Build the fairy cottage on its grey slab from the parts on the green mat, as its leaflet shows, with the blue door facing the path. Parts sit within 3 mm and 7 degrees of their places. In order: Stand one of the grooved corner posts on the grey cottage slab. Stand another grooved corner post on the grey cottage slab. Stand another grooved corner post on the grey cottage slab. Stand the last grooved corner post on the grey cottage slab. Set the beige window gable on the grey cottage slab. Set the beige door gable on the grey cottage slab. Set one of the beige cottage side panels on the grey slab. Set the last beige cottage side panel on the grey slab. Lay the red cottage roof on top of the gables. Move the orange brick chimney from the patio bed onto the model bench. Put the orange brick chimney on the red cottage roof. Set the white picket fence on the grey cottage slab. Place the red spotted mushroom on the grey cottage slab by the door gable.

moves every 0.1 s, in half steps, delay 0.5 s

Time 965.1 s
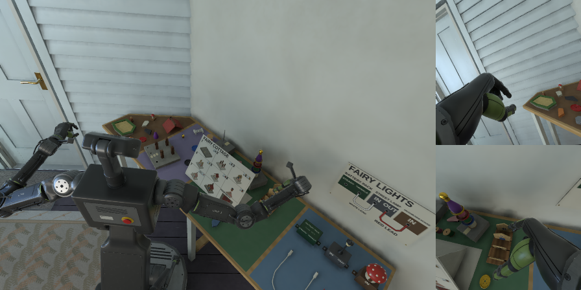C545 R600762450451584523575527560096t515488623i524606624m507606625r490540566l478539560e544744394 L315744510517574565523561425007t515469624i515437626m506457574r490460566l478461559e286746393

hold
hold
hold
hold
hold
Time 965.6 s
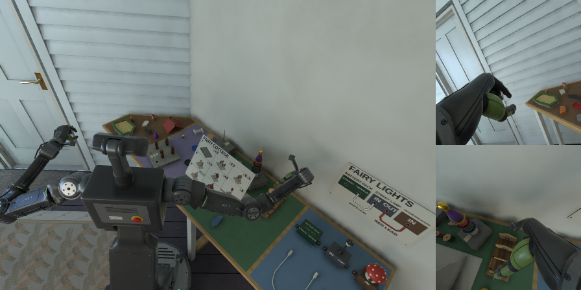C545 R604763460450584520572527564096t515488623i524606624m507606625r490540566l478539560e549744400 L316744505513574566527561426007t515469624i515437626m506457574r490460566l478461559e292746387

hold
R503508505501498494500t500510501i500495501m500494499
R513526510502498488500t500516502i500488501m500488500
R526550518505496482500t500515501i500487501m500488500
R537566526508494475500t500512500i500489500m500487500
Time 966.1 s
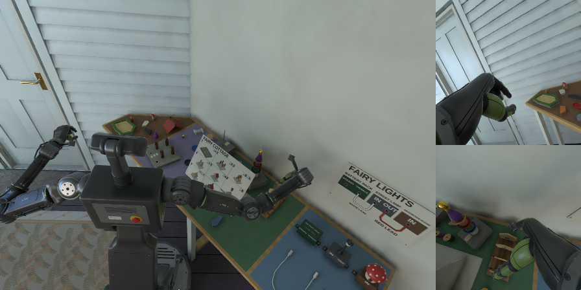C545 R604763460450584521572527564096t515488623i524606624m507606625r490540566l478539560e549743400 L316744505513574566527561426007t515469624i515437626m506457574r490460566l478461559e291746387

R540574528508492471500t500511500i500489500m500488500
R538572528507494469500t500513500i500489500m500488500
R529556522505496477500t500513500i500489500m500488500
R520536515504496484500t500510500i500489500m500488500
R509514507503498490500t500509500i500488500m500488500
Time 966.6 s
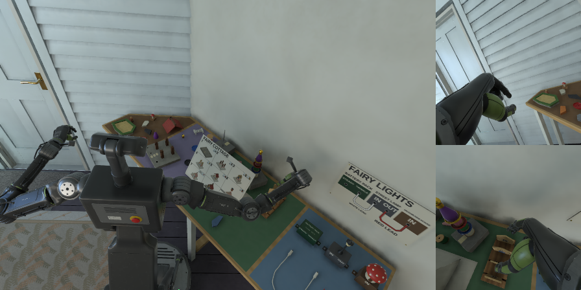C545 R607769462456587521573521566078t515502625i524594626m507596625r490540566l478539560e549745401 L316744505513574566527561426007t515469624i515437626m506457574r490460566l478461559e291746387

R502502502t500509500i500488500m500489500
Rt501504499i500497499m500498499
Rt500502500i500496500m500496500
Rt501505499i500496499m500497499
Rt501513497i499491498m499492498r500500497l501501498
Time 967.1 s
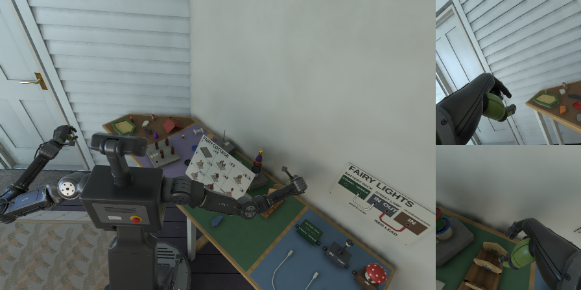C545 R617786468474594524571502571042t515520625i524577626m507576625r490540566l478539560e547750405 L316744506513574566527561426007t515469624i515437626m506457574r490460566l478461559e291746387

Rt500503500i500498500m500499500r499500500l501500500
Rt500507498i500497499m500497499r500500499l500500499
Rt499493502i501504502m500503502r500500502l500500501
Ri500503501m500502501l500500501
Ri500503501
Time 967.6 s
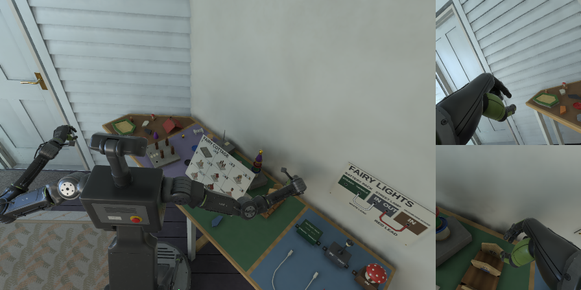C545 R618786468476594525571500571024t515527624i524566625m507566625r490540566l478539560e547751405 L316744505513574566527561426007t515469624i515437626m506457574r490460566l478461559e291746387

hold
R500496500
R500494502
hold
hold
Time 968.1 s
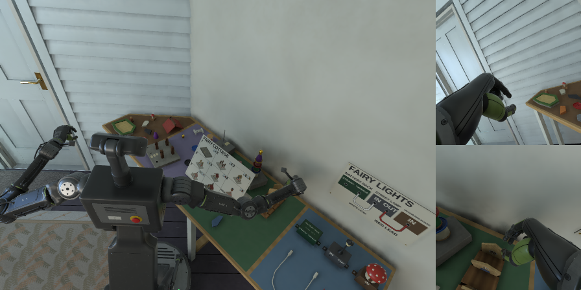C545 R618786468476594525571500571019t515531624i524565626m506565625r490540566l479539559e547751405 L316744505513574566527561426007t515469624i515437626m506457574r490460566l478461559e291746387

hold
R493504505
R488512510
R484524514
R482532516500502498500
R484536514
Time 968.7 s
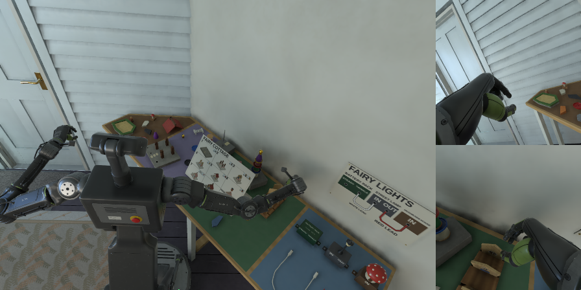C545 R618786469476594525571500571022t515528625i523565626m506565625r490540566l479539560e547750405 L316744505513574566527561426007t515469624i515437626m506457574r490460566l478461559e291746387

R491532509
R495522503
R496512501
R498504502
hold
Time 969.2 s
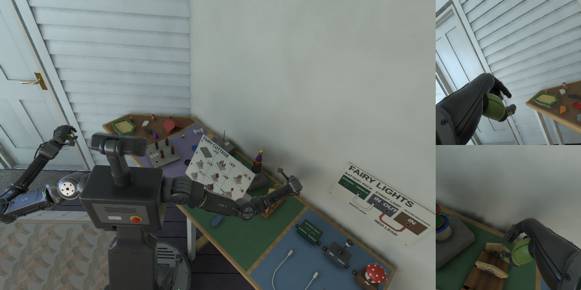C545 R614792472477594525571499570022t515528625i523565626m506565625r490540566l479539560e545754405 L316744505513574566527561426007t515469624i515437626m506457574r490460566l478461559e291746387

hold
Rt500507500i500495500m500495500
hold
Ri500494500m500495500
Rt500506500i500494500m500495500
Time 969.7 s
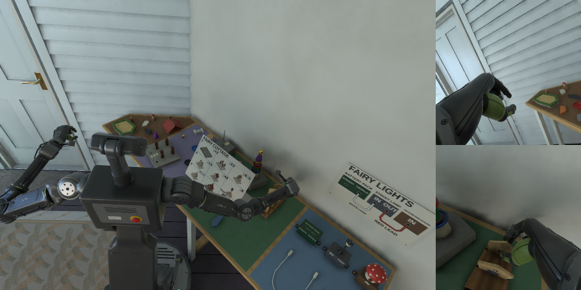C545 R614797473477594525571499570022t515528625i523565626m506565625r490540566l479539560e543757406 L316744505513574566527561426007t515469624i515437626m506457574r490460566l478461559e291746387

Rt500505500i500494500m500495500
Rt500505500i500494500m500495500
Rt500506500i500494500m500495500
Rt500501499i500499499m500497500
Rt501511496i499495497m500497498r500500499l500500499
Rt502519493i498492496m499494496r500500497l501500497
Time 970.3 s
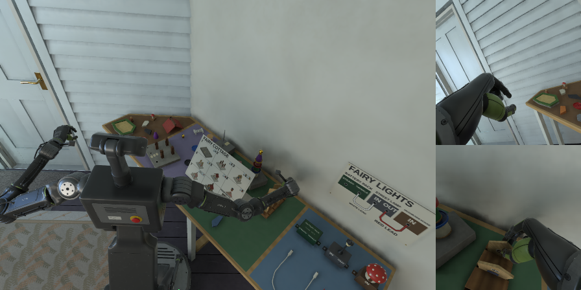C545 R614797473477594525571499570008t515536625i524559626m506559625r490540566l479539560e543757406 L316744505513574566527561426007t515469624i515437626m506457574r490460566l478461559e291746387

R498498500t503525490i497489496m499491495
Rt503523491r500500497l501501497
Ri497488495m500490495r500500497l501500497
Rr500500497l500500498
Rr500500497l500500498
